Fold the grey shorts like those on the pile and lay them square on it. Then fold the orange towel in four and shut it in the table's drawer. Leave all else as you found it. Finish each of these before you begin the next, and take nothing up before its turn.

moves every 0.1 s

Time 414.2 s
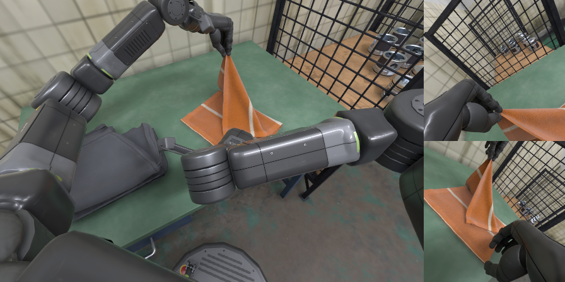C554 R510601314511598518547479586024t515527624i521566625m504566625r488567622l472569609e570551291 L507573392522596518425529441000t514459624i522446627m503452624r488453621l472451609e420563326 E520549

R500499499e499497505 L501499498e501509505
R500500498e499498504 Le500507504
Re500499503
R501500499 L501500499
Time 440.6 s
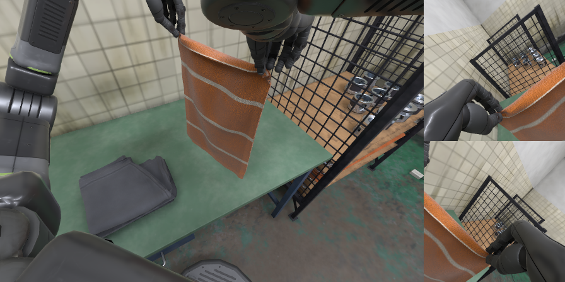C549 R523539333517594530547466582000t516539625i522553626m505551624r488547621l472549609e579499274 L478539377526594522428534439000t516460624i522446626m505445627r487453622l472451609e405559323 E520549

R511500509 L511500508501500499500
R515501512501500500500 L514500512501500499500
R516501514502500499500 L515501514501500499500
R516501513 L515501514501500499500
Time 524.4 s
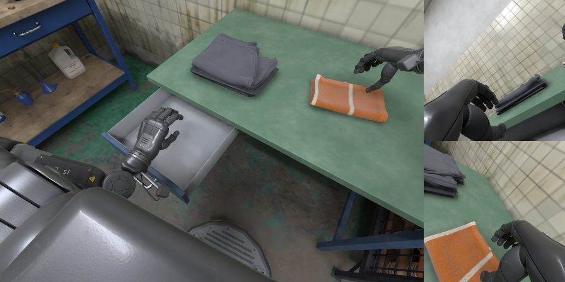C558 R614599367496598519485481597058t515511624i521583625m504583625r488584621l472586610e616548258 L469609332537557574476582449036t515479624i521427625m504428625r488427621l473425610e377564292 E526554

R507499490498503500500 L533490521497502502500
R506499490498503500500 L534489520496502502500
R506499489 L535489519495502502500
R506499489499502500500 L535489518496503503500
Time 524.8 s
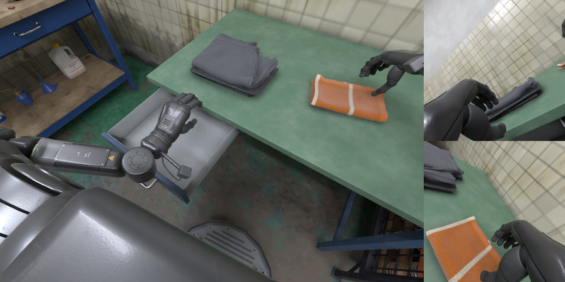C558 R616599363497599516489483598058t515511624i521583625m504583625r488584621l472586610e618546254 L483605341537562569472579445036t515479624i521427625m504428625r488427621l473425610e381576294 E526554

R506499489498503500500e504491493 L536490516496503503500
R506499490498503499500 L536490516496503502500
R507499490498503499500 L537490515495502502500e532527521
R506500489498503500500 L537490513495502503500e535523524
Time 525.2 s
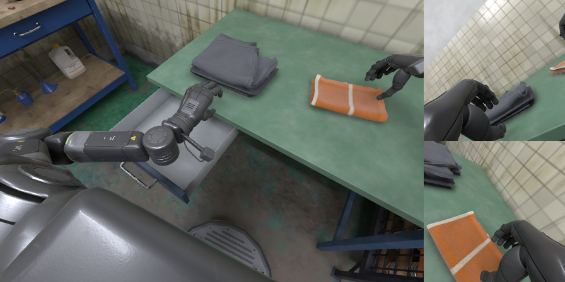C558 R619600359498599514493486599058t515511624i521583625m504583625r488584621l472586610e620543252 L498602348538567564467574441036t515479624i521427625m504428625r488427621l473425610e392588301 E526554

R506500489498503500500 L539491511494503504500e539520526
R506500489499503500500 L539491510493503504500e542516527
R506501489499502500500 L539491508493502504500e544512527
R506502488498502500500 L540490506493502505500
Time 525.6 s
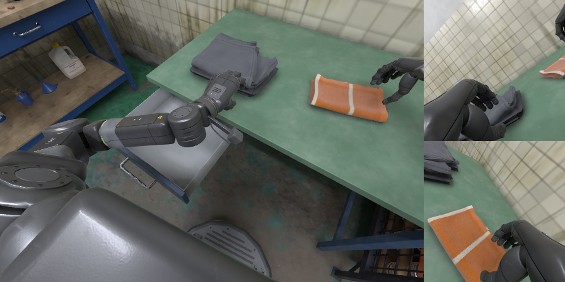C558 R622600354499599512497488599058t515511624i521583625m504583625r488584621l472586610e621542248 L516598352535576555460565435036t515479624i521427625m504428625r488427621l473425610e409594311 E526554

R506502489498502500500 L540491504493502505500
R506503490499502500500 L540492503493503505500
R506503490499502500500 L539492503493502505500
R505504490499503499500 L539492503493502505500
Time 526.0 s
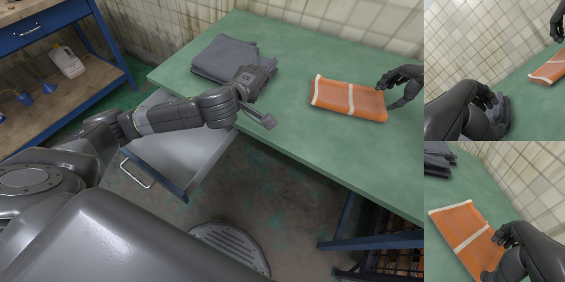C558 R624602350499600510500490600058t515511624i521583625m504583625r488584621l472586610e623541245 L532596353531584546454555430036t515479624i521427625m504428625r488427621l473425610e428596320 E526554

R504503491498503499500 L540492503492502504500e547492516
R503503492 L541494503492502504500e546489514
R502503495499502500500 L540495505492502505500
R501503496499502500500 L540496505492503505500
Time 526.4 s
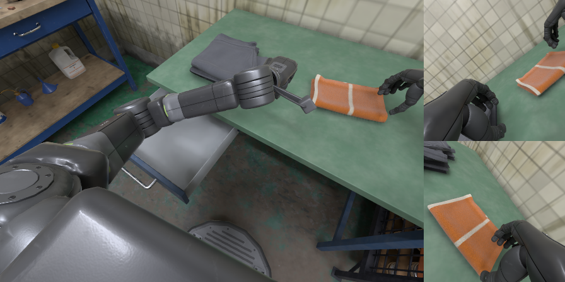C558 R626604347500600508503492600058t515511624i521583625m504583625r488584621l472586610e623541243 L548594355526590534448543426036t515479624i521427625m504428625r488427621l473425610e447593326 E526554

R500502498 L539497507492503506500
L539500507493503506500
R498501500 L539503508492503506500
L539505508492504506500
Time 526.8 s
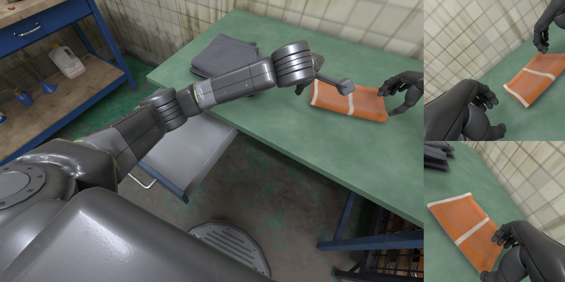C558 R626605347500600508504492600058t515511624i521583625m504583625r488584621l472586610e623541243 L565595358518596523441529424036t515479624i521427625m504428625r488427621l473425610e465587327 E526554

R498501499 L538507508492504506500
L537509508492503506500
R499500499 L536512509492503506500
L535513509493504506500e538474492
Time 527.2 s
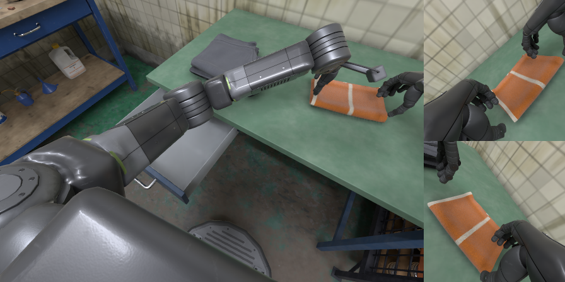C558 R626606347500600508504492600058t515511624i521583625m504583625r488584621l472586610e623541243 L580600361510599510435514425036t515479624i521427625m504428625r488427621l473425610e482579325 E526554

L528512508494503505500e531472494
L517508506496502503500e521476497
L507504503
L501500501
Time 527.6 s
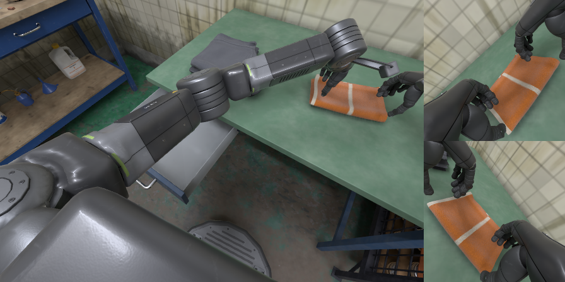C558 R625606347500600508504492600058t515511624i521583625m504583625r488584621l472586610e623541243 L587604362505600505432507427036t515479624i521427625m504428625r488427621l473425610e491570323 E526554

hold
hold
hold
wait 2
L497499501
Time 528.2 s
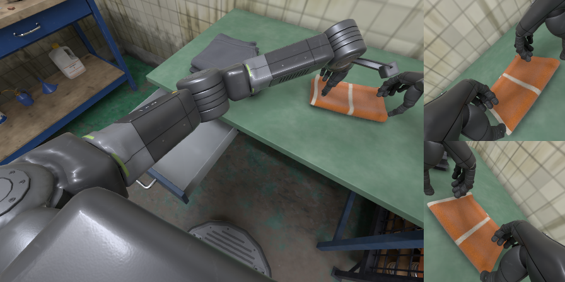C558 R625606347500600508504492600058t515511624i521583625m504583625r488584621l472586610e623541243 L587604363506600505433508426036t515479624i521427625m504428625r488427621l473425610e491570323 E526554

hold
hold
hold
R498500500 L499500499t500503500i500497500m500496500r500497500l500497500
R497502500 L500503499t500509500i500491500m500491500r500491500l500492500e501497501
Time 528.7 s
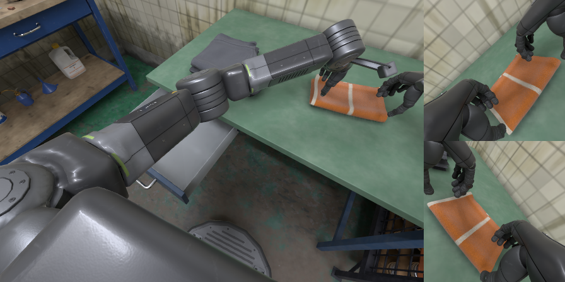C558 R625606347500600508504492600058t515511624i521583625m504583625r488584621l472586610e623541243 L586604363506600505433508426037t515479624i521427625m504427625r488426621l473424610e491571323 E526554

R496504500 L500507499t500511500i500490500m500490500r500490500e500497501
R496506500501500500500 L500509499501499500500t500508500l500493500e500498500
R496507500 L500511498502500499500e500501500
R497508499501501499500 L500511499502500499500e500501500
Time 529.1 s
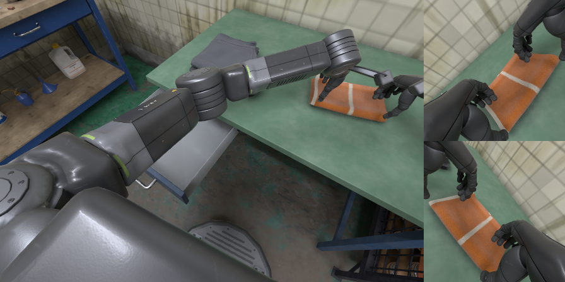C558 R624609347500600508504492600058t515511624i521583625m504583625r488584621l472586610e623542244 L587608363506600507433509426057t515489624i521417625m504417625r488417621l473415610e490570324 E526554

R497508499502501499500 L500511499e500501500
R497509499 L499511499501500499500e500501500
R498510499501500500500 L499511499e499501500
R499509500 L498511500501500499500e499501500
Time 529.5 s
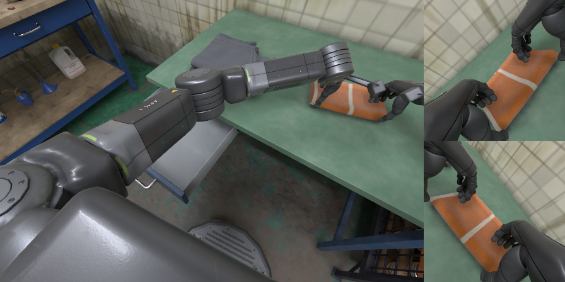C558 R624613347501599510505490599058t515511624i521583625m504583625r488584621l472586610e623544244 L588613362507599508433511427057t515490624i521417625m504417625r488417621l473415610e490570324 E526554

R499510500501500500500 L498511500e500501500
R499510499 L498510500
R498509499501500500500 L499508499e501499499
R499505499 L499505499501500499500e501497501
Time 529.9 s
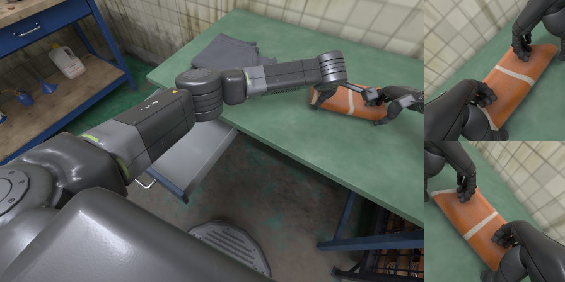C558 R624618348500599512505488599058t515511624i521583625m504583625r488584621l472586610e623546244 L588618362508599508433511427057t515490624i521417625m504417625r488417621l473415610e489571324 E526554

hold
R499500499 L498500499
hold
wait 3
R498500500 L499500499
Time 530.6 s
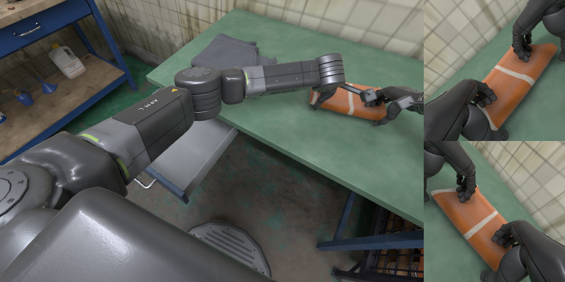C558 R624618348500599512505488599058t515511624i521583625m504583625r488584621l472586610e623547244 L588618363508599509433512427057t515490624i521417625m504417625r488417621l473415610e489570325 E526554

R498501500 L499501500
R498502500 L499502500
R499502500 L499502500
R499502500 L499503499
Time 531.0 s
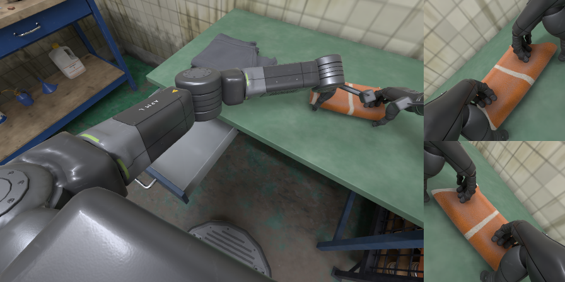C558 R624619348501599512505488599057t515511624i521583625m504583625r488584621l472586610e623547245 L588619363508599509433512427057t515490624i521417625m504417625r488417621l473415610e489571325 E526554

L499503500m499499500
R498501499 L499502500i500500501
R498502499
Ri500501500 L499502500
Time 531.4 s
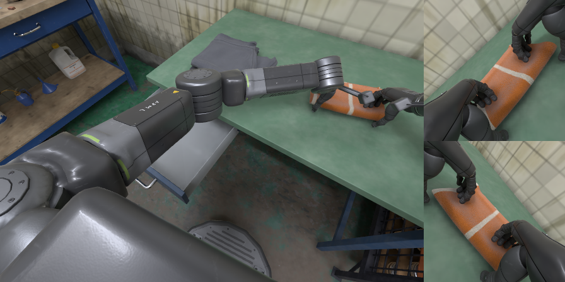C558 R624620348501599512505488599057t515511624i521583625m504583625r488584621l472586610e623548245 L588620363509599510433513427057t515490624i521417626m504417625r488417621l473415610e489571325 E526554

R499502500m500501500 Li500499500
hold
Lr499499501
Lm500499501
hold
Li501498500m501499501
Rt500505500i500495500m500496500r500495500l500496500 Lt500494500i500504500m500505500r500505500l500503499
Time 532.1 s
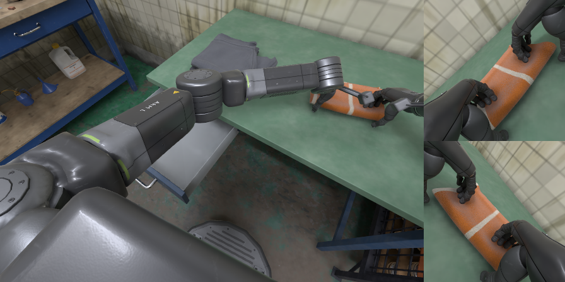C558 R625620348501599512505488599058t515510624i521583625m504583625r488584621l472586610e623548245 L588620363509599510433513427058t515490624i521417626m504417625r487416622l473415610e490571325 E526554

Rm500495500
Rt500505500i500495500r500495500 Li500505500m500505500l500503500
Rt500504500i500495500m500495500r500495500l500497500 Lt500496500i500505500m500505500r500506499l500505500
Rt500504500i500495500r500495500l500496500 Lt500496500i500505500m500505500l500506500
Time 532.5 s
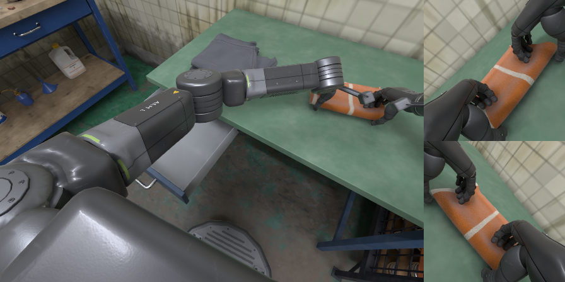C558 R624620348501599513505487599049t515516624i521579625m504579625r488579621l472581610e623548245 L588620363509599510433513427048t515484624i521420626m504420625r487421622l473419609e489571324 E526554

Rt500504500i500495500m500496500r500495500 Li500505500m500505500r500506500l500504500
Rt500504500i500495500m500496500r500495500l500497500 Lt500497500i500506500m500505500r500505500l500505500
Rt500504500i500495500m500496500r500495500l500496500 Lt500497500m500505500r500505500l500505500
Rt500504500i500494500m500496501r500495500 L497503499t500496500i500506500m500505500r500505500
